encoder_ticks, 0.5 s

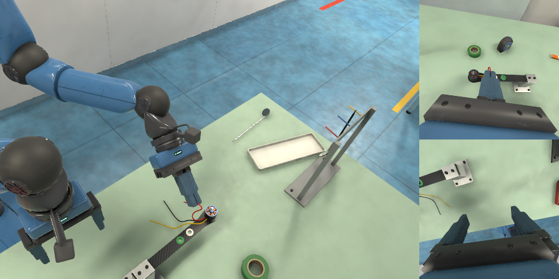R joints -31 32 76 0 -105 -136, 552 64 142, 4 3 -100, -24 -97 -4, 94. L joints 15 13 88 31 -57 141, 670 278 134, 76 -24 -60, -29 -96 1, 1. Torso joints 745. Camera 833 -29 726, -30 59 -75, 80 59 14
1699,2412,2915,2048,851,506,94,2222,2194,3053,2399,1401,3658,1,745

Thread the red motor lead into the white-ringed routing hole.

1699,2412,2916,2048,851,506,94,2189,2155,2986,2610,1683,3549,0,745
